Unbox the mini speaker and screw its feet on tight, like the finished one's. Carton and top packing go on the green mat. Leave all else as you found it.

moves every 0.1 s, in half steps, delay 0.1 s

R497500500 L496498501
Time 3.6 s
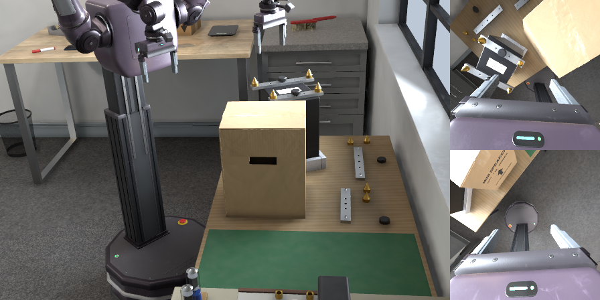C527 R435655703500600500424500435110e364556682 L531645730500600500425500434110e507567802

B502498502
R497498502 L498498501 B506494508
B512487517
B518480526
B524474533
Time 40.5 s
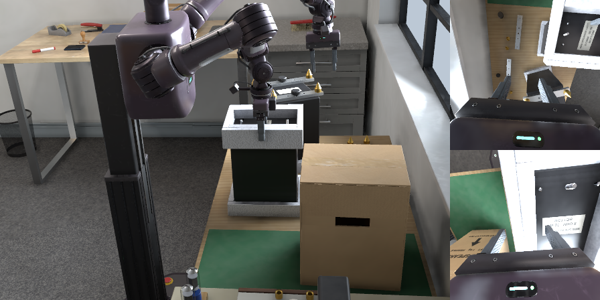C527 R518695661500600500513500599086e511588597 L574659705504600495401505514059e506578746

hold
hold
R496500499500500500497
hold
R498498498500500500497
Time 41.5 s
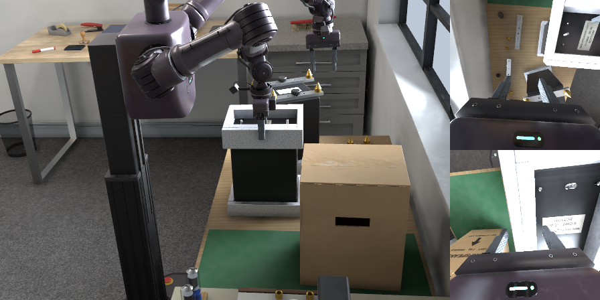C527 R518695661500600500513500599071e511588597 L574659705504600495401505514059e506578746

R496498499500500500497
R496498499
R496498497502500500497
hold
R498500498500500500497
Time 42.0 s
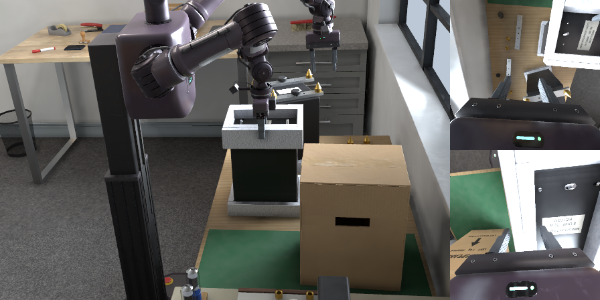C527 R518694661500600501513499599065e511588596 L574659705504600495401505514059e506578746

hold
R498498500500500500497
hold
R496498497500500498497
hold
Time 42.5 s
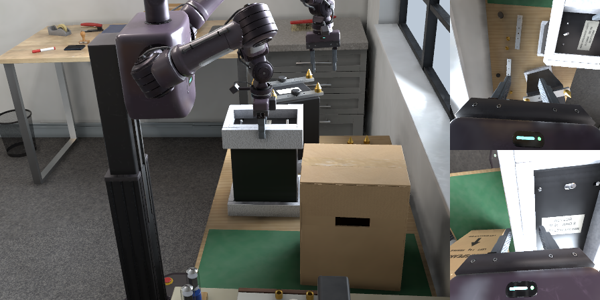C527 R518694661500600500513500599056e511588596 L574659705504600495401505514059e506578746

R498500498500500500497
hold
R498500498500500500497
hold
R496498497500500500497
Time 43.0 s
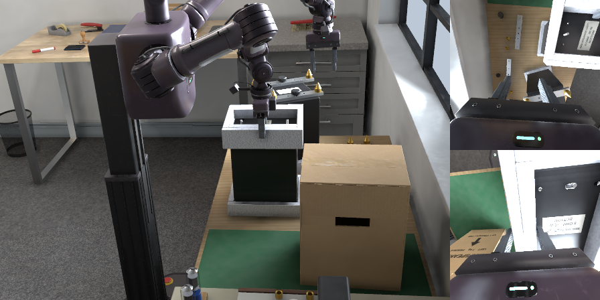C527 R518695661500600500513500599050e511588597 L574659705504600495401505514059e506578746

hold
R498498500500500500497
hold
R496500497500500500497
hold
hold
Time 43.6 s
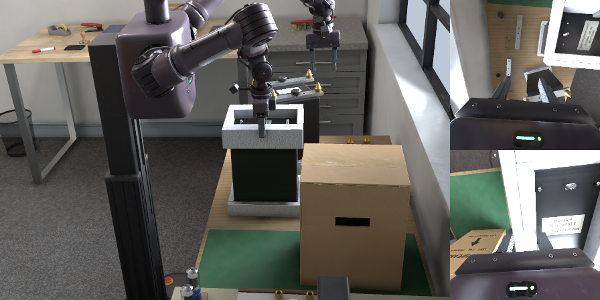C527 R518695662500600500513500599044e511588597 L574659705504600495401505514059e506578746

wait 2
R498492498
R498486498
R498474498e492484497
R496462497e489478494
R496450497e485472490
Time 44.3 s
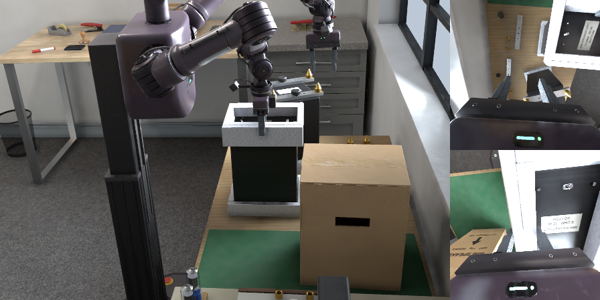C527 R518691661500600500513500599044e510585596 L574659705504600495401505514059e506577746

R496444497e482470487
R499438494500498500500
R499436494500496500500
R504444486502490500500
R508458475500484500500
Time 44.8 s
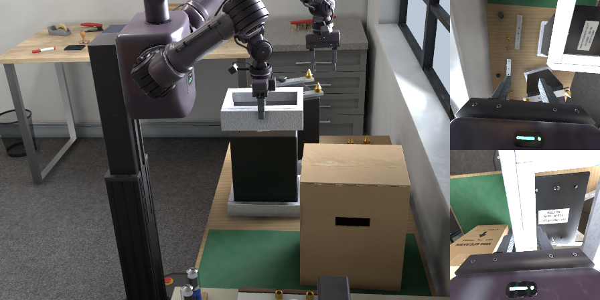C527 R518675661500600500511500599043e504577591 L574659705504600495401505514059e506578746

R514474464500476500500
R519488455500468500500
R522496451500466500500
R522498453500466500500
R521498455500466500500
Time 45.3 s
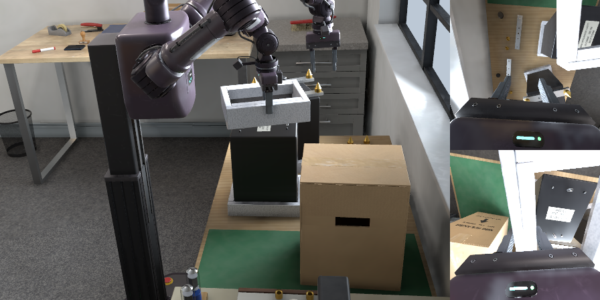C527 R524670650500600500484500599043e499574582 L574659705504600495401505514059e506578746

R521498457500464498500e483490477
R521496459500464498500
R520496461500464500500
R520498461500466500500
R518498462500466500500
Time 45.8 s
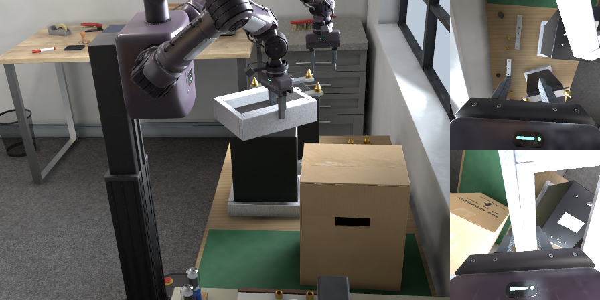C527 R530670638500600500452500588043e495572576 L574659705504600495401505514059e506577746

R516498464500464500500
R512498465500464500500
R503500466500464500500
R494500465500464498500
R486502463500466498500
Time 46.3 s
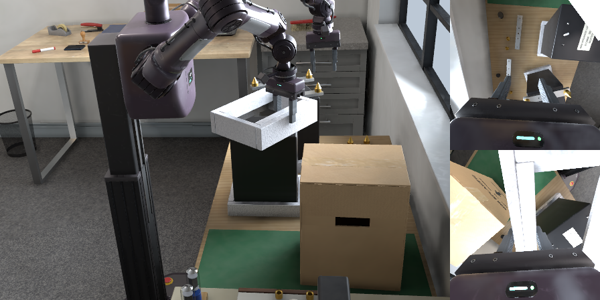C527 R534670629500600500425500566043e491571571 L574659705504600495401505514059e506577746

R480504462500466500500
R473504463500464500500e485512469
R473504465500464500500e485514465
R471504465500466500500e485518465
R471506467500466500500e486522463
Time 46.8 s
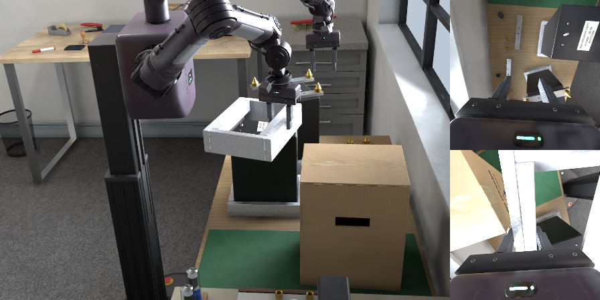C527 R528671619501600501407501537043e485573561 L574659705504600495401505514059e506577746

R471520467500470500500e491526468
R475536468500476500500e499534469
R481558469498484502500e515550470
R485578469500492502500e521568469
R487592470500498500500e521570471
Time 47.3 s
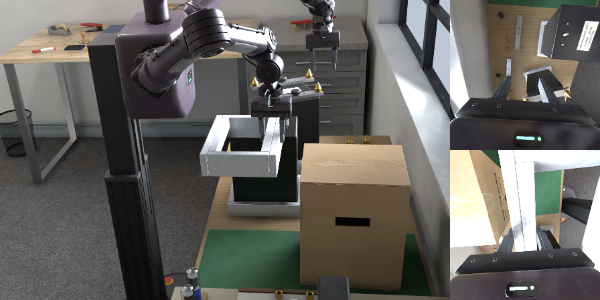C527 R522682610500600500401500515043e485585551 L574659705505600495401505514059e506578746

R489598470e519578473
R489600470e515590472
R488600472e508588475
R488600472e503584480
R488600472e495582481
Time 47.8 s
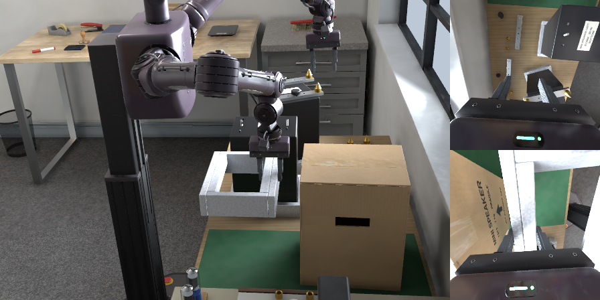C527 R519710602500600500401500515043e487608543 L574659705504600495401505514059e506577746

R490600474e494578487
R491600478
R494598485
R496596489
R499588494e512554514
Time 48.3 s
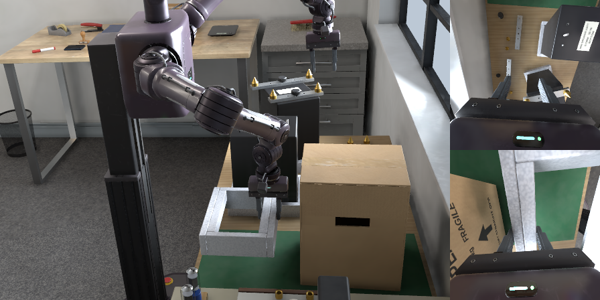C527 R518738595500600500401500515043e488625544 L574659705504600495401505514059e506577746

R496580497e508554513
R496564499
R498548500
R500536500
R500526502
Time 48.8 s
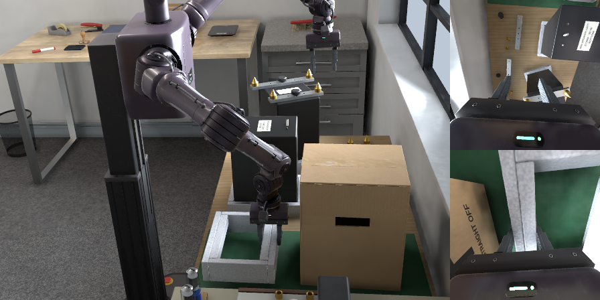C527 R517757594500600500401500515043e490636547 L574659705505600495401505514059e506578746

R498516502
R498508500
hold
hold
R498502500500498500527
